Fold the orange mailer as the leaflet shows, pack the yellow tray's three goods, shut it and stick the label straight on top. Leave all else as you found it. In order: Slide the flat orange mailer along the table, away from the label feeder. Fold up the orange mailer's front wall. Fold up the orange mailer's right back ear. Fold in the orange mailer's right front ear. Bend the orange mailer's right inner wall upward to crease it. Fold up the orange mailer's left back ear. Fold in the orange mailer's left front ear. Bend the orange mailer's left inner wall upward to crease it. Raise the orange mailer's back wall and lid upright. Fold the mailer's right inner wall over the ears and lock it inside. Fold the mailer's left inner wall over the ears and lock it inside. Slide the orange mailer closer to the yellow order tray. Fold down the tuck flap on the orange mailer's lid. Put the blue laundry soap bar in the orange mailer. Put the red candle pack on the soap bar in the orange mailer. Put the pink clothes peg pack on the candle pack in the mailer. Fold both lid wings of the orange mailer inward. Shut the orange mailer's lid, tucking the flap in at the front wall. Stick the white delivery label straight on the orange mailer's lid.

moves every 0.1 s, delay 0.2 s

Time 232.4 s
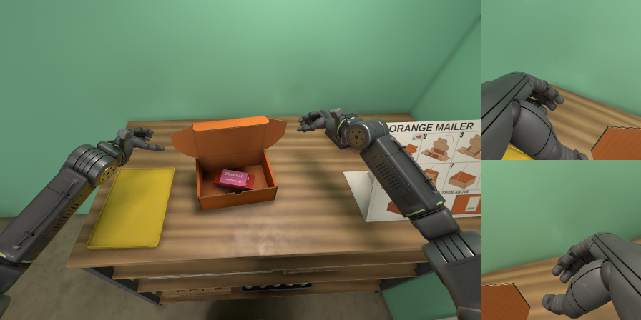C550 R547611380423558527534500594024t513521605i518558605m504557605r490558602l477560592e596600275 L437611364564558550561500421065t512499605i517422605m503422605r489421602l477421590e392601256 E497549

R474499502502492506500r500505500 L531500506505509493500t500488500i500511500m500512500r500512500l500508501
R474500501502492506500 L531500506505508493500t500489500i500511500m500511500r500510500l500506500
R476499499502493506500 L529500505505508494500t501491500i500504500m500502500r500505500l500504500
R478500497502494505500 L526500504504507495500t500501500m500502500l500503500
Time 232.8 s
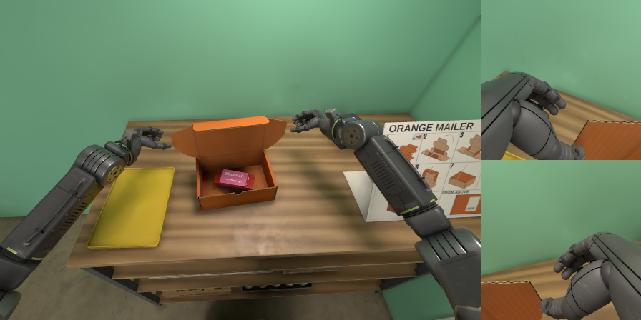C550 R540611381419554523527500596035t512516605i518563605m504563605r490563602l477565592e593601277 L445611366572552546555500416042t512488605i517433605m503434605r489433602l477430592e395603258 E497549

R479499496501494505500 L519500502503505496500t500501500i500501500r500502500l500503500
R480500496501495505500 Lt501489498i500509499m500506499
R486499497 Lt500498500i500502500m500502500r500501500
Lt500493499i500504499m500503499
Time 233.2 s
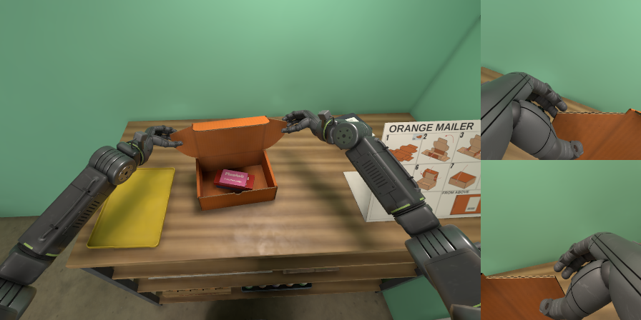C550 R533611380414548518520500598035t512515605i518563605m504563606r490564602l477566592e590602279 L452611367577547544549500413036t513485604i517437605m503436605r489436602l477434591e398604260 E497549

R497499498 Lt499504500i500497500m500499500
hold
hold
hold
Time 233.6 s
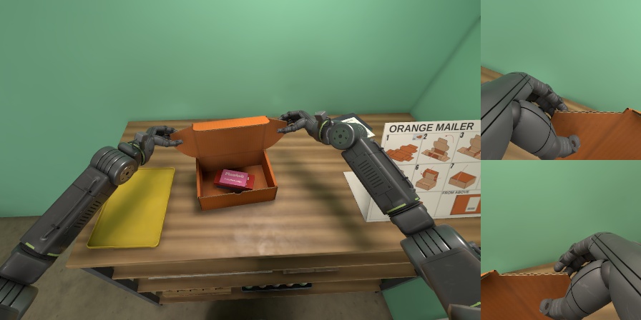C550 R531611380413547517519500598035t512515605i518563605m504563606r490564602l477566592e589603279 L453611367577547544549500413032t513482604i517438605m503438605r489436602l477435591e398605260 E497549

Rt500507500i500495500m500495500r500495500l500496500 Lt500496500i500504500m500504500r500505500l500506500
hold
Ri500495500m500495500 Li500504500m500504500r500505500l500505500
Rt500506500i500494500m500494500r500495500l500496500 Lt500497500i500504500m500504500r500505500l500505500
Rt500505500i500495500m500494500l500496500 Li500504500m500504500r500505500l500505500
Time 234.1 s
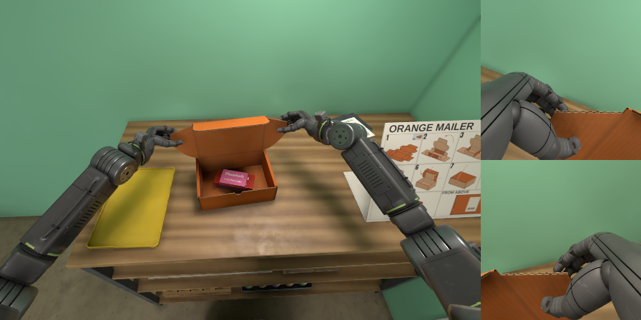C550 R531611380413547517519500598026t513521605i518559605m504559606r490559602l477562592e589603279 L452611367577547544549500413027t513480604i517441605m503441605r489441602l477440591e398605260 E497549

Rt500505500i500494500m500494500r500496500l500496500 Lt500497500i500504500m500504500r500505500l500505500
Rt500505500i500494500m500494500r500495500l500495500 Li500504500m500504500r500505500l500504500
Rt500505500i500494500m500494500l500495500 Lt500497500i500504500m500504500r500505500l500504500
Rt500505500i500494500m500494500r500495500l500494500 Lt500497500i500504500m500504500r500505500l500504500
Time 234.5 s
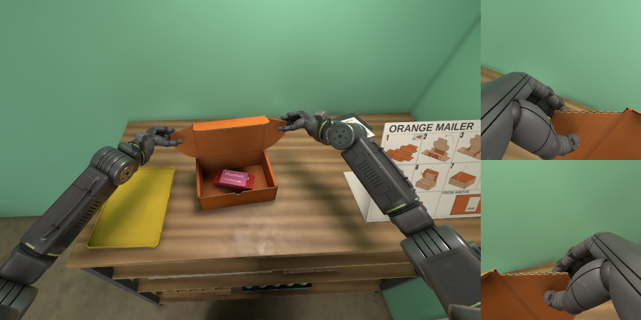C550 R531611380413547517519500598013t513527605i518553606m504552606r490555602l477558592e589603279 L452611367577547544549500413020t513478604i517445605m503445605r489446602l477445592e398605260 E497549

Rt500506500i500494500m500494500r500495500l500494500 Lt500497500i500504500m500504500r500506500l500504500
Rt500506500i500494500m500494500r500495500l500494500 Lt500497500i500504500m500504500r500506500l500504500
Rt500504498i499498499m500499499r500499500l500491500 Lt500497500i500505500m500504500r500501500l500504500
Rt501506497i499499498m500499498r500499499 Lt500496500i500505500m500505500l500505500
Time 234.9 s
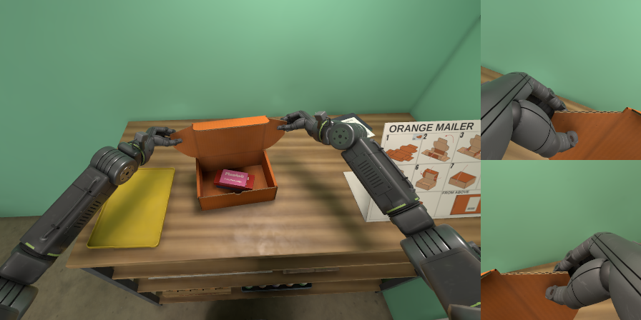C550 R531611380413547517519500598002t512531606i518545606m504546607r489549603l477550592e589603279 L452611367577547544549500413011t513474604i517451605m503451605r489453603l477451592e398604260 E497549

Rr500499499 Li500505500m500505500
Lt500496500i500505500m500505500l500503500
Ri500501500r500499500 Lt500496500
Lt499500500i500501500m500501500r500502499l500502500
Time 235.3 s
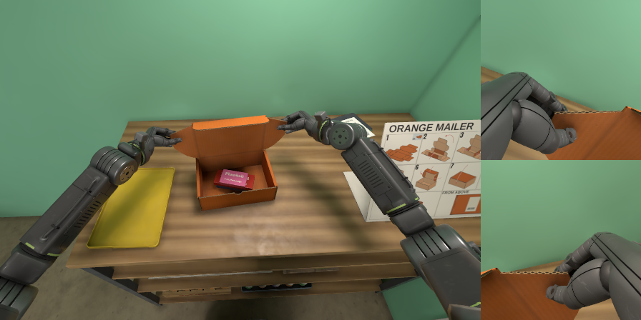C550 R531611380413547517519500598001t513531604i517544605m504546605r489549602l477543592e589603279 L453611367577547544549500413003t513471604i517456606m503455605r489452603l477455592e398604260 E497549

Lt500496499i500502499m500502499l500504500
R500500495500504501500i500499500 L503500495500496500500
R499501488500511501500t500504499 L506500489501489499500t501494499i500503499m500503499
R498501481501517502500 L509500483501482498500
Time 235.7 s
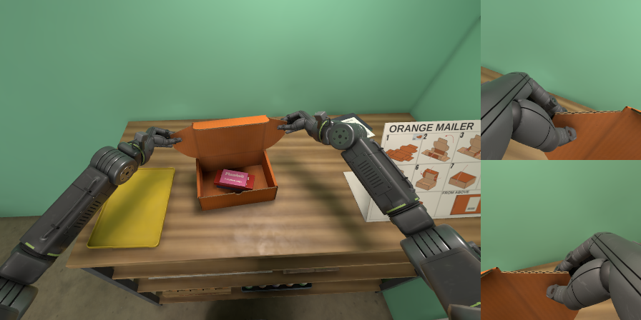C550 R531611380413547518520500598001t513532604i517545605m504546605r489550602l477543592e589603279 L453611367577547544550500413001t513471605i517458605m503456605r489453602l477459592e399605260 E497549

R496500477501522503500 L511500480502477498500
R493500477502524504500 L513500481502475498500
R490500478502525504500i500499499r500498499 L515500483502475498500
R488500480502525504500i500498499m500497499l502499499 L518500485503475497500
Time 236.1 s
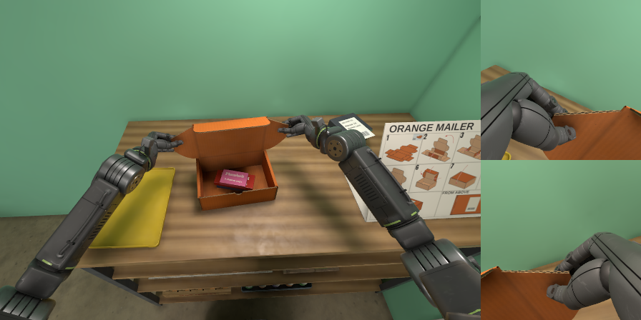C550 R531611375417546533537500593001t512533604i517545605m504547606r489550603l476543592e586612270 L454611363568545557564500423000t512470605i518458605m503456606r489453602l477460592e410616253 E497549

R485500481502525504500e442532472 L519500486503475497500e561524489
R484500482502525504500i500496499e443525475 L520500488503475497500e555516495
R482500483502525503500l502502501e446519479 L521500490503475498500e547510501
R481501484502525503500e447514481 L523501491503475498500e546506504
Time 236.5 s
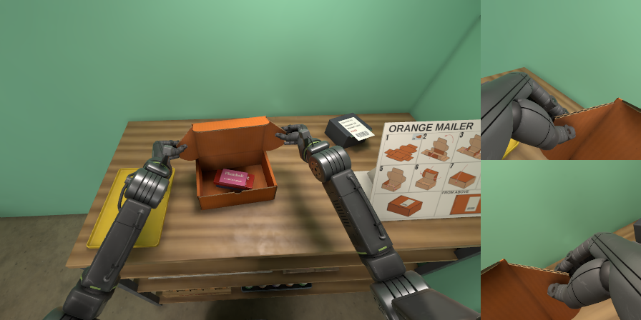C550 R528611370428543555561500580001t513534604i517547605m503547606r489549602l476541591e569622260 L458612358551542575583500444000t512469605i518457606m503457606r489454602l477460592e429624249 E497549

R479502484503525503500i500497499l500501500e449510483 L525502491503475499500e550504504
R481504483503522502500e460506484 L525504489503478499500e547503500
R485508480502516502500e478504485 L521508486503484499500
R491512479501510501500m500499500e498503485 L516512483502491500500
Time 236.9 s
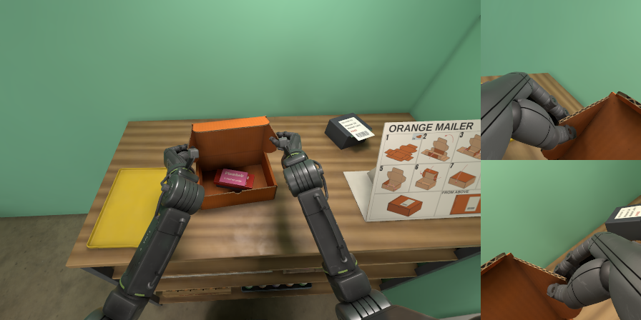C550 R523612365445539574580500560001t513533604i518547606m503546605r489548602l477543592e553626255 L464612356529539587595500469000t513470605i518456606m503457606r489454602l477460592e444626250 E497549

R496516478e513502486 L511516480501496500500
R500519479e523502487 L508520479
R502522480500500500500e528501488 L506522480
R503524482e529499490 L504524482
